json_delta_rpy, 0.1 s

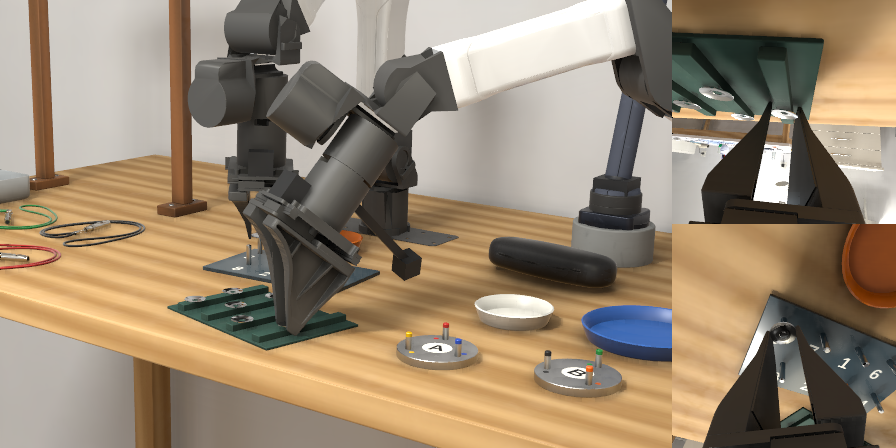R 279 -338 36, 0 -3 -100, -63 78 -2, 21. L 487 -126 16, 55 -28 -78, 46 89 0, 21. Camera 1304 508 350, -79 -57 -22, -58 81 2

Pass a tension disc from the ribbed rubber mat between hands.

{"right": {"position": {"x": 0.0, "y": 0.0, "z": -0.6}, "grip": 0.23}, "left": {"grip": 0.25}}
